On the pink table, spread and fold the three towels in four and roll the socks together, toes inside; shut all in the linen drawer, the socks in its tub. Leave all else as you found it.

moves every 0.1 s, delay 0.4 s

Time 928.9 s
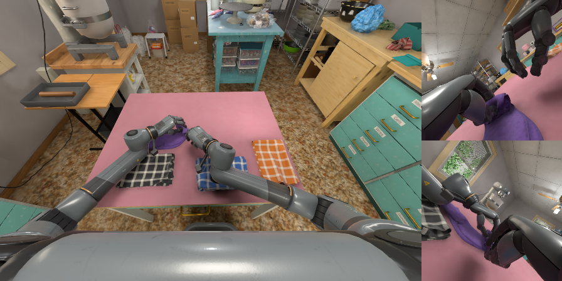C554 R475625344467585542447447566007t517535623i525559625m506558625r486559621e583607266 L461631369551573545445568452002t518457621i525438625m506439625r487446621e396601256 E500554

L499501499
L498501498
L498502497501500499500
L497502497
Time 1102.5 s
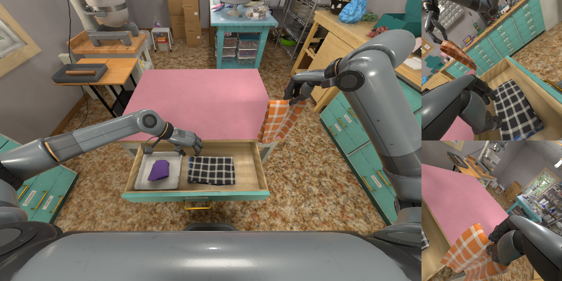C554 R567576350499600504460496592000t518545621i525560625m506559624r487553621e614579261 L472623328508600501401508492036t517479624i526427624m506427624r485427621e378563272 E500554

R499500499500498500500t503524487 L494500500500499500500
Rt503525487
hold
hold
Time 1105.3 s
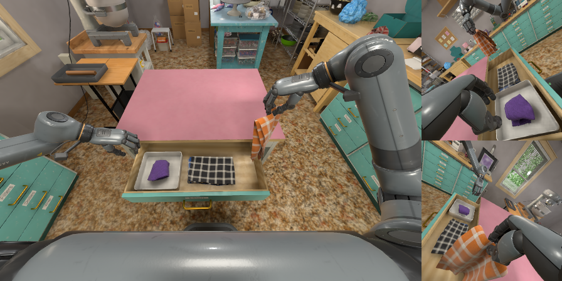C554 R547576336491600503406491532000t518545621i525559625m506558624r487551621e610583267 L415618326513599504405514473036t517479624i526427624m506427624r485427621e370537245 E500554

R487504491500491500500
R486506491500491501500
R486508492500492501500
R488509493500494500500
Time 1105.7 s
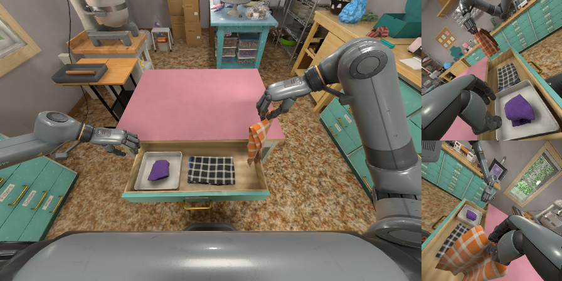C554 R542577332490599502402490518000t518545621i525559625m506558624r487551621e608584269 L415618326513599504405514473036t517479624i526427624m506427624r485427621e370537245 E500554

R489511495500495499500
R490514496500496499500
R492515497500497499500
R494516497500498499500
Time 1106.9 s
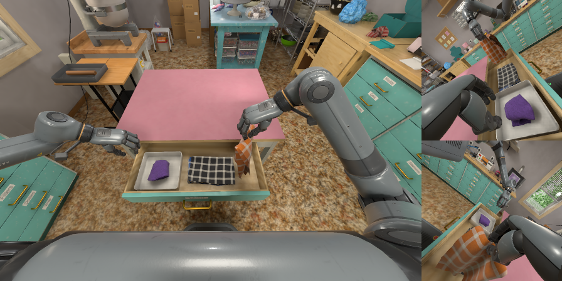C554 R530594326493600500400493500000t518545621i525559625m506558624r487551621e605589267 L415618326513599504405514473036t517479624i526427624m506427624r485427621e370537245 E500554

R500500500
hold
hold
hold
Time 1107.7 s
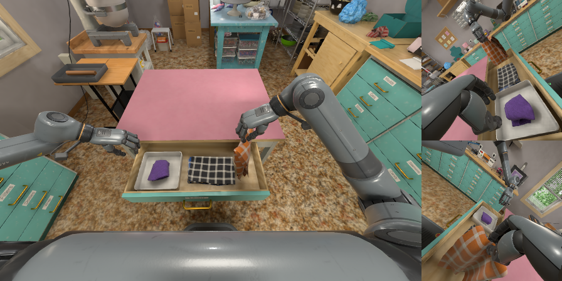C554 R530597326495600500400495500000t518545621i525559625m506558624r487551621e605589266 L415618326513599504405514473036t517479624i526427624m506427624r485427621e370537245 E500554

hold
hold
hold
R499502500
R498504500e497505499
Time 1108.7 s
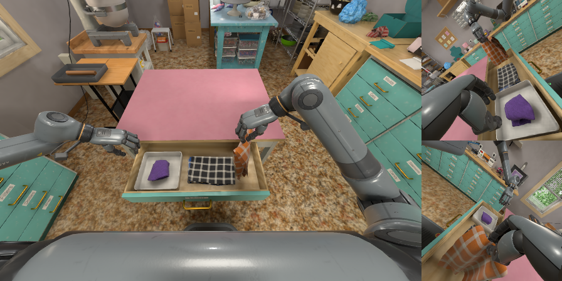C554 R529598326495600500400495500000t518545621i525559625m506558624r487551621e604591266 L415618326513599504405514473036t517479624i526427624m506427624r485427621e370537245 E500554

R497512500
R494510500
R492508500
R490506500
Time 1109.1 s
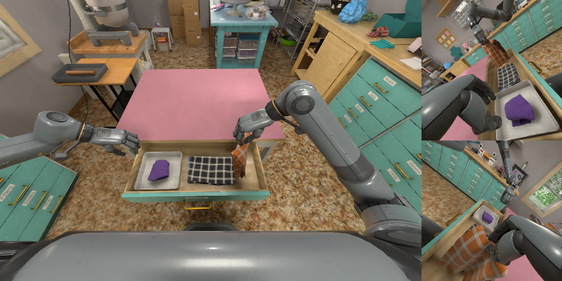C554 R528603326495600500400495500000t518545621i525559625m506557624r487551621e604592265 L415618326513599504405514473036t517479624i526427624m506427624r485427621e370537245 E500554

R488505501
R488504500
R488504500
R488505500
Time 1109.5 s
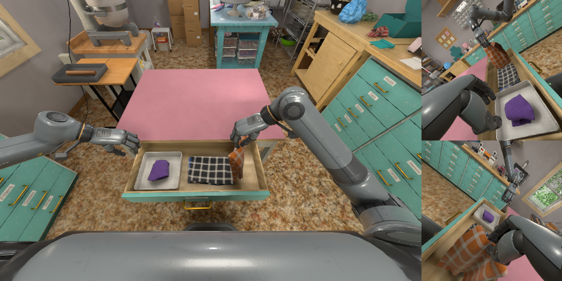C554 R525607326495600500400495500000t518545621i525559625m506557624r487551621e602593265 L415618326513599504405514473036t517479624i526427624m506427624r485427621e370537245 E500554

R489505500
R489505500
R488506500
R488506500
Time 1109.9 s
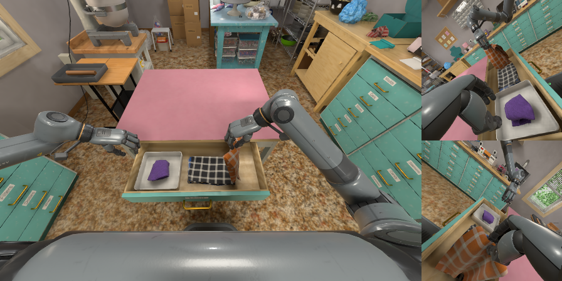C554 R520609327495600500400495500000t518545621i525559625m506557624r487551621e600595267 L415618326513599504405514473036t517479624i526427624m506427624r485427621e370537245 E500554

R489506500
R489506500
R489506500
R489506500
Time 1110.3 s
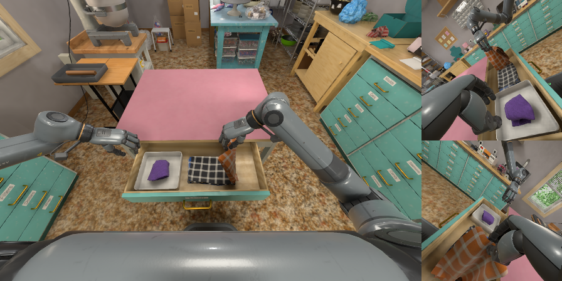C554 R514612327495600499400495500000t518545621i525559625m506557624r487551621e597596269 L415618326513599504405514473036t517479624i526427624m506427624r485427621e370537245 E500554

R489506500
R490507500501499500500
R490507500
R490507500
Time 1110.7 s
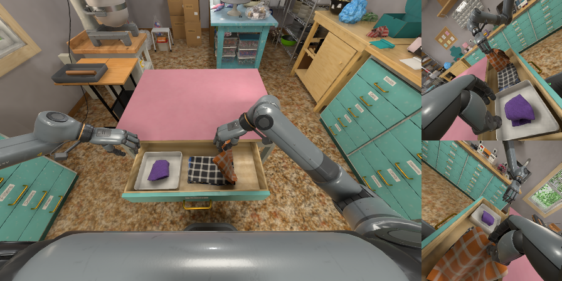C554 R510615327495600499400495500000t518545621i525559625m506557624r487551621e595597270 L415618326513599504405514473036t517479624i526427624m506427624r485427621e370537245 E500554

R490507500
R490507499
R490507500
R490508500
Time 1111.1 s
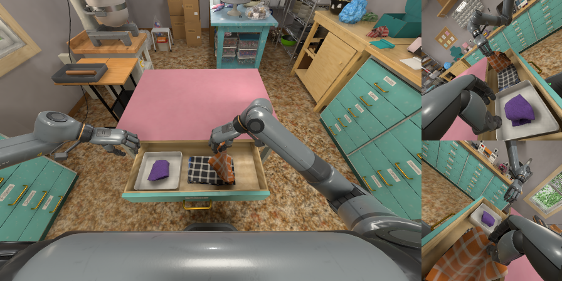C554 R505618327495600500400495499000t518545621i525559625m506557624r487551621e592598272 L415618326513599504405514473036t517479624i526427624m506427624r485427621e370537245 E500554

R490508500
R490508500
R490508500
R490508500500500499500
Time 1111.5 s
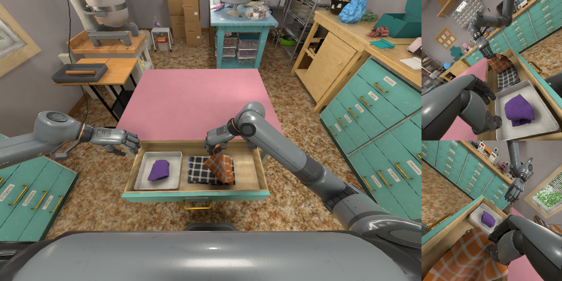C554 R500621327495600500400495499000t518545621i525559625m506557624r487551621e590600273 L415618326513599504405514473036t517479624i526427624m506427624r485427621e370537245 E500554

R490508499
R491508500500500499500
R491509500500500498500
R490509500
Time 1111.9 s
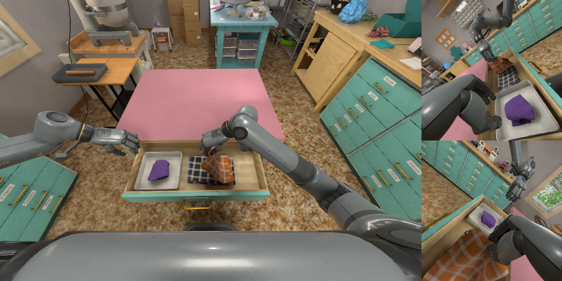C554 R496625327495600500400495499000t518545621i525559625m506557624r487551621e587601274 L415618326513599504405514473036t517479624i526427624m506427624r485427621e370537245 E500554

R491509500500500499500
R492507500501500498500
R493506500
R495505500
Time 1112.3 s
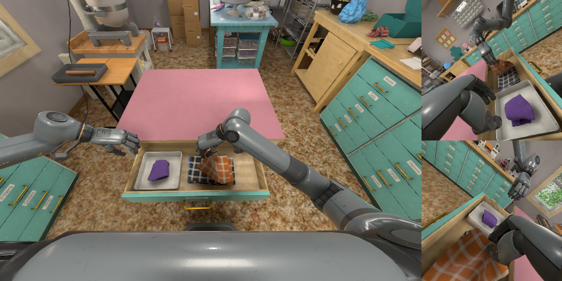C554 R491629327497600500400497499000t518545621i525559625m506557624r487551621e583602275 L415618326513599504405514473036t517479624i526427624m506427624r485427621e370537245 E500554

R497504500500500500500
hold
R499500500
hold
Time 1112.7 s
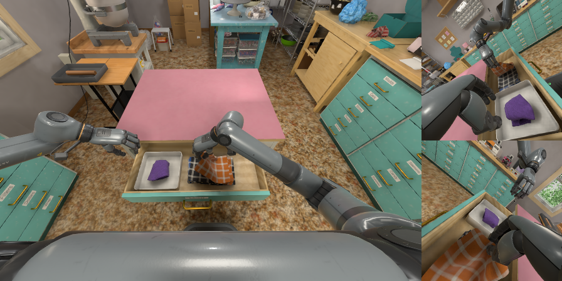C554 R488632327499600500400499499000t518545621i525559625m506557624r487551621e581603276 L415618326513599504405514473036t517479624i526427624m506427624r485427621e370537245 E500554

hold
hold
hold
hold
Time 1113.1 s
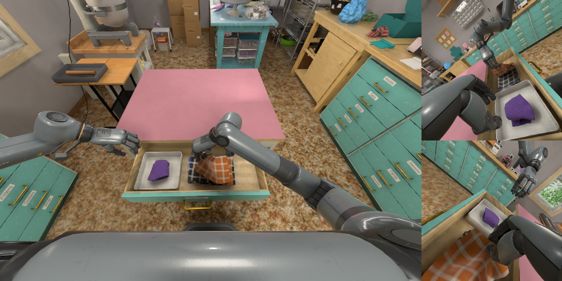C554 R487633327499600500400499499000t518545621i525559625m506557624r487551621e581603277 L415618326513599504405514473036t517479624i526427624m506427624r485427621e370537245 E500554

hold
hold
hold
R501500500500500499500
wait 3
R498501500
R496502500
R494504500500500499500
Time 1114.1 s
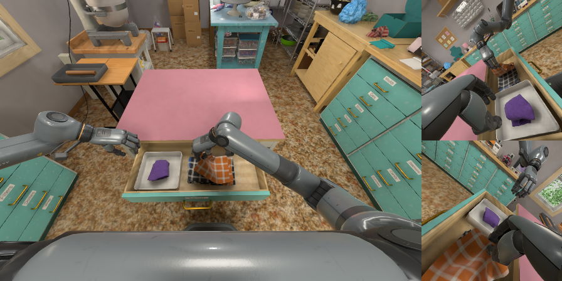C554 R488633327500600500400500499000t518545621i525559625m506557624r487551621e581603277 L415618326513599504405514473036t517479624i526427624m506427624r485427621e370537245 E500554

R492505500
R490507500500500499500
R490508500500500498500
R491508500
R491508500500500499500
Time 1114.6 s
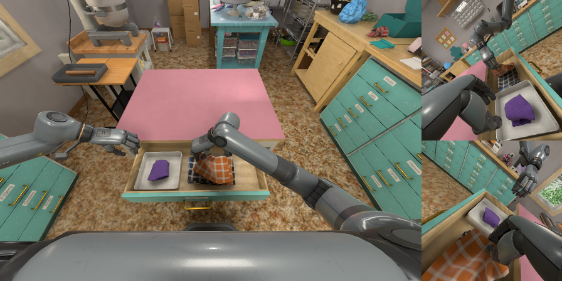C554 R486634327501600500400501499000t518545621i525559625m506557624r487551621e579603278 L415618326513599504405514473036t517479624i526427624m506427624r485427621e370537245 E500554

R491508500500500498500
R491509500
R491509500500500498500
R491509500
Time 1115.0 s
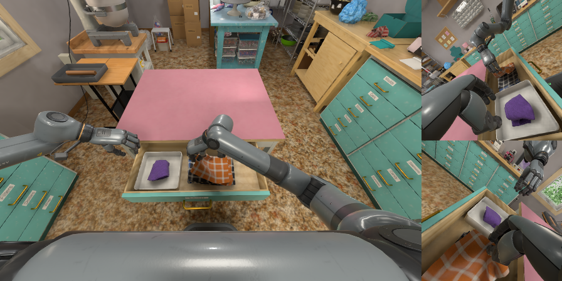C554 R482638327503600500400503499000t518545621i525559625m506557624r487551621e575603279 L415618326513599504405514473036t517479624i526427624m506427624r485427621e370537245 E500554

R492509500501500498500
R493510501501500498500
R493510500500500498500
R493510500500500498500
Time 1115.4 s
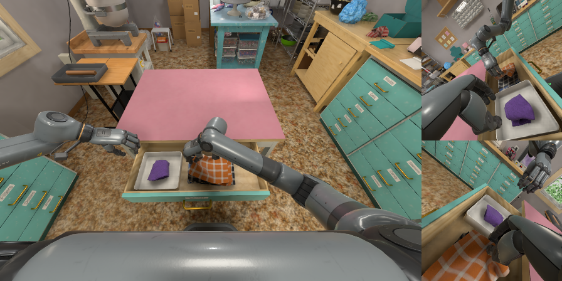C554 R477642327506600500400506499000t518545621i525559625m506557624r487551621e571604281 L415618326513599504405514473036t517479624i526427624m506427624r485427621e370537245 E500554

R493510501500500498500
R494511500500500498500
R495511500501500498500
R495511500501500498500
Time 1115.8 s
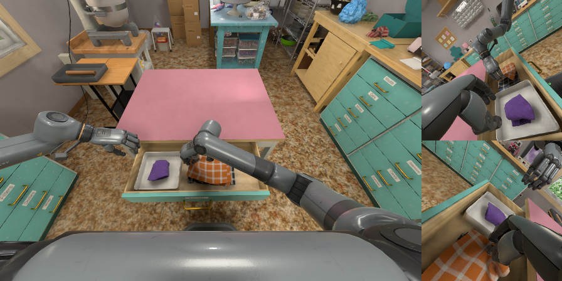C554 R474647328510600500400510499000t518545621i525559625m506557624r487551621e567604282 L415618326513599504405514473036t517479624i526427624m506427624r485427621e370537245 E500554

R496511500
R498510500
R499507499
R500504499
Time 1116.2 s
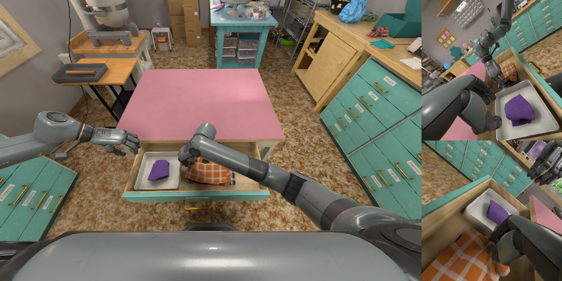C554 R472651328513599500401513499000t518545621i525559625m506557624r487551621e564604283 L415618326513599504405514473036t517479624i526427624m506427624r485427621e370537245 E500554

R500502500
hold
hold
hold
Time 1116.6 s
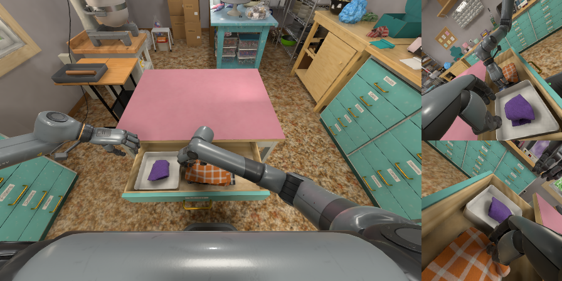C554 R471655328514599500401514500000t518545621i525559625m506557624r487551621e563605282 L415618326513599504405514473036t517479624i526427624m506427624r485427621e370537245 E500554

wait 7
R499500500
R498501500t503519491i498481493m500492497r500502500
R498500500t501503499i499492497m500499499r499507500
R498499500t499492502i500499499m500501500r499508500
R498498500t499484502i501506499m500508500r499508500
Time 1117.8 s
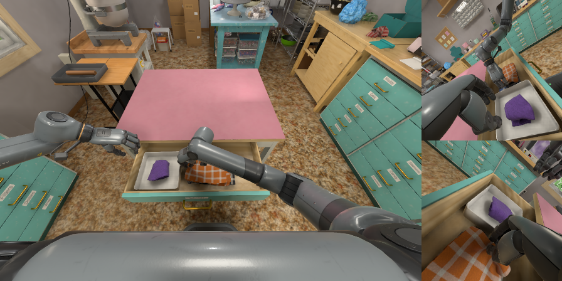C554 R471656328514599501401514500000t518545621i525559625m506557624r487551621e563605282 L415618326513599504405514473036t517479624i526427624m506427624r485427621e370537245 E500554

R498498500t499488502i500502499m500503500r500503500
R498497500t500489501i501506500m500506500r499507500
R498496500t500496500i500503500m500502500r500505500
R498493500t500493500i501508500m500508500r499509500
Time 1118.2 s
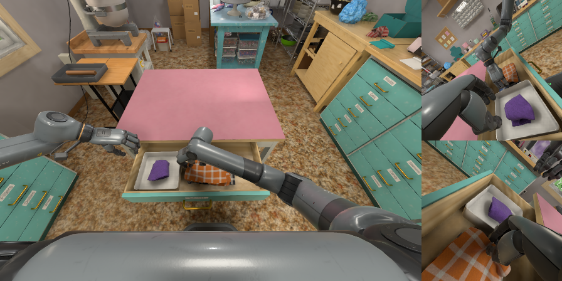C554 R470656328514599501401514500002t517540622i525558625m506558624r486558621e562605283 L415618326513599504405514473036t517479624i526427624m506427624r485427621e370537245 E500554

R498491500t500498500i500503500m500503500r500503500
R498489500t500494500i501506500m500506500r499506500
R499487500
R500487500499501501500
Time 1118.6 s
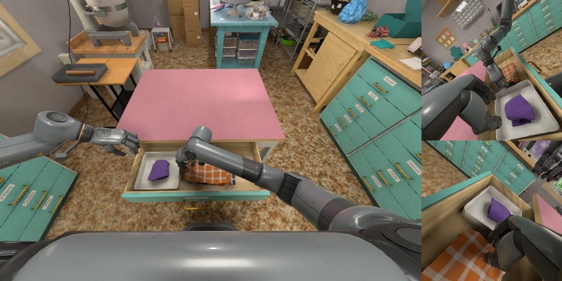C554 R469654328514599501401514500020t517528623i525565624m506565624r486565621e561604283 L415618326513599504405514473036t517479624i526427624m506427624r485427621e370537245 E500554

R501487500499503503500
R503483500500505506500e507505491
R504478500501507507500
R505479499501508508500 L500499499
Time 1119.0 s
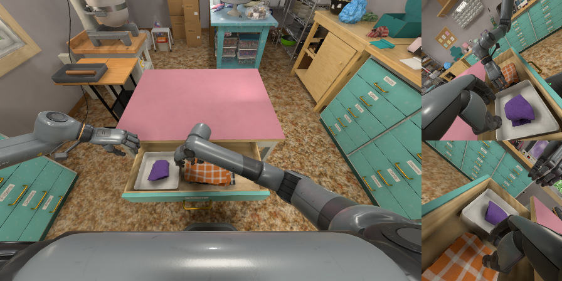C554 R468649328513599500401513500033t517522623i526571624m506571624r485572621e562603284 L415618326513599504405514473036t517479624i526427624m506427624r485427621e370537245 E500554

R506482499501510509500
R506487498501511508500
R506490497501511507500i500501500
R506493497502512507500t501504500i500499500m500499500
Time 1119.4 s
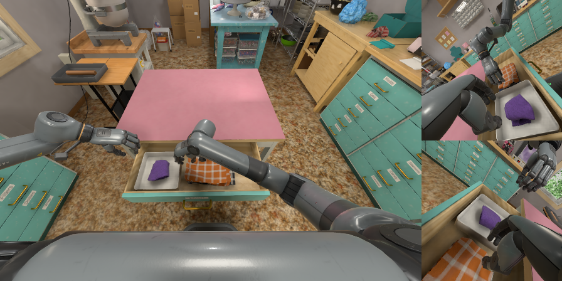C554 R469641328504600500400504508034t517521623i526572624m506572624r485572621e566606280 L415618326513599504405514473036t517479624i526427624m506427624r485427621e370536245 E500554

R505493497502512507500t500501500i500499500m500500501 L500500500
R506494497502512506500t500503500m500499500
R506495497503511505500t500498500m500501500
R503498498502507503500
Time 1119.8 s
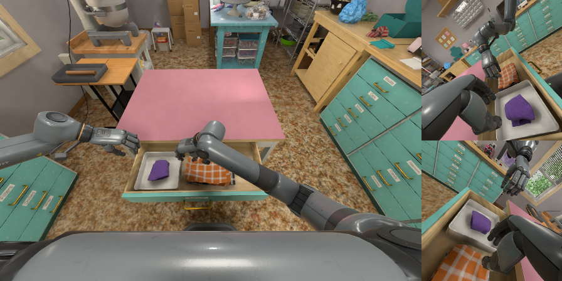C554 R471635327492600502403492525034t517521623i526572624m506572624r485572621e570610271 L415618326513599504405514473036t517479624i526427624m506427624r485427621e370536244 E500554

R501500499
hold
Rm500499500
R500500499500500500500i500501500m500499500r500499500
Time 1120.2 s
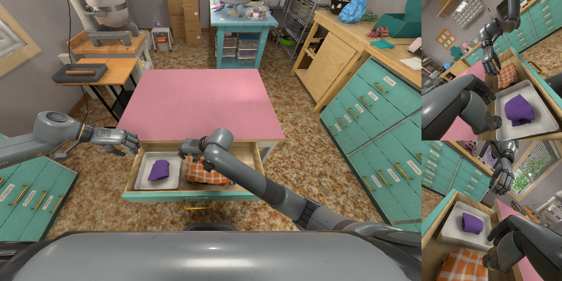C554 R473632326484598507410482541032t517523623i526571624m506572625r485572621e572613262 L415618326513599504405514473036t517479624i526427624m506427624r485427621e370536245 E500554

R502498497502505502500t500504500i500499500
R505497496503510505500t500501500i500500501
R505497495503512505500t500503500i500499500m500499500
R505498495503513505500t500499500i500501500
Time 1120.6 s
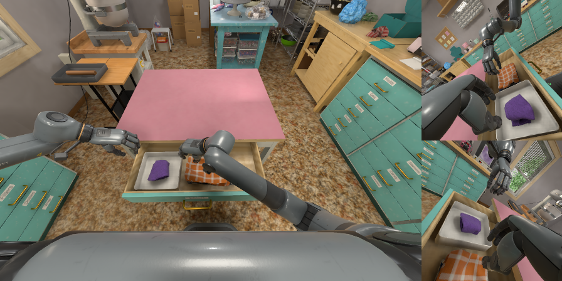C554 R474633326484598508411482541034t517522623i526571624m506572625r485572621e572613262 L415618326513599504405514473036t517479624i526427624m506427624r485427621e370536244 E500554

R505499494504513505500i500499500
R504500494504512505500i500500501
R503501493504512504500i500499500
R503501491504512504500
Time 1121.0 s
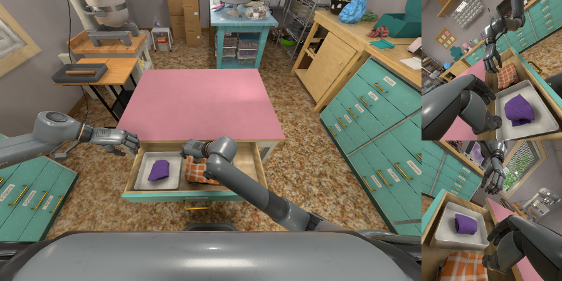C554 R475631325479597514419475553030t517524623i526571625m506571625r485571621e571616250 L415618326513599504405514473036t517479624i526427624m506427624r485427621e370536245 E500554

R503501490505512504500
R503501489505513504500
R503502487505513503500e485495459
R503503486506512503500r500499500e490493463
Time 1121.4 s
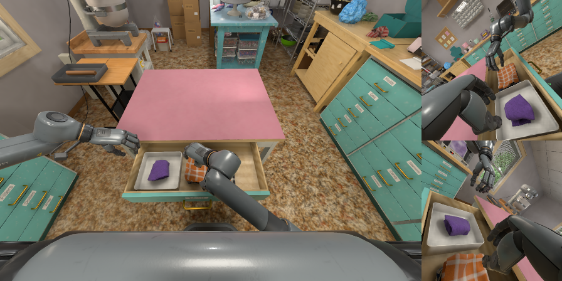C554 R477631322475594524433466566031t517523623i526570625m506571625r485571621e567618234 L415618326513599504405514473036t517479624i526427624m506427624r485427621e370536244 E500554

R503503486506512503500e491491465
R502502484506512503500e489489465
R501503482506512503500e487487464
R500503481506512503500t500501500m500499500e488485467
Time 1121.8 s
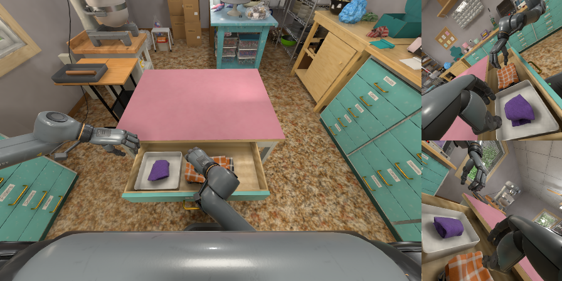C554 R479632318476590536449457575031t517523623i526570625m506571625r485571621e562616217 L415618326513599504405514473036t517479624i526427624m506427624r485427621e370537245 E500554

R499504478506512502500t500503500i500498500e494486473
R498506474506512501500t500501500i500499500e505490483
R498507471506511501500
R498506470506509502500r500499500
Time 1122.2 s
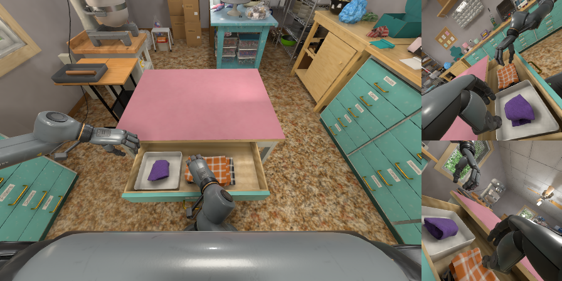C554 R480632311479586547466448579031t517523623i526570625m506570625r485570621e556610201 L415618326513599504405514473036t517479624i526427624m506427624r485427621e370536245 E500554

R499507469506508502500
R499507472506508501500e512500503
R499504484e510505510
R500502496e509507515
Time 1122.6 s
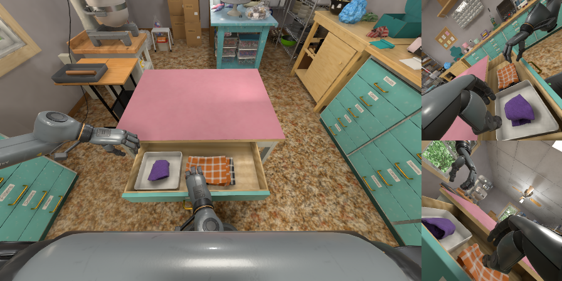C554 R479635299487581557481441579029t517524623i526569625m506570625r485570621e560607196 L415618326513599504405514473036t517479624i526427624m506427624r485427621e370536245 E500554

R501501500t500501500m500499500e509507516
R500505491501502500500t500503500i500498500e506504510
R499511479504505500500t500500501i500499500e502503506
R499517476505505500500t500502500i500499500m500499500r500499500e501504508
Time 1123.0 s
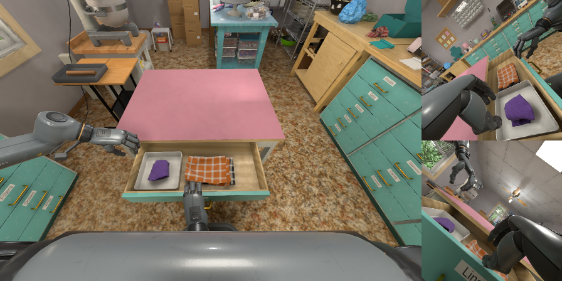C554 R479637290491577563489436576029t517524623i526569625m506570625r485569621e565608200 L415618326513599504405514473036t517479624i526427624m506427624r485427621e370536245 E500554

R499522479504504501500t500500501e501507514
R499526485503503501500t500501500e499508517
R500528489502503500500e495507515
R500526492501503500500t500500499
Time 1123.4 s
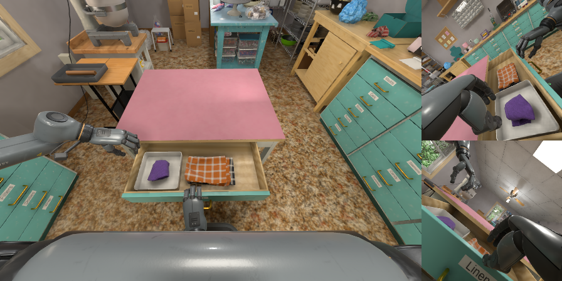C554 R478641284494575566493433574027t517525624i525568625m506569625r485569621e567610204 L415618326513599504405514473036t517479624i526427624m506427624r485427621e370536245 E500554

R499523495501502500500
R500519498t500499500
R500513500500501500500
R500507500
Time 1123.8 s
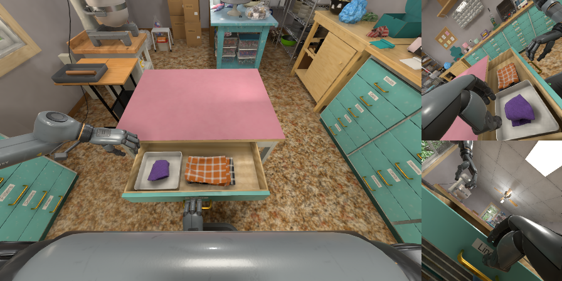C554 R478652278497571570497430571025t517526624i525568625m506568625r485568621e565613209 L415618326513599504405514473036t517479624i526427624m506427624r485427621e370536244 E500554

hold
hold
R500502501
R500505504
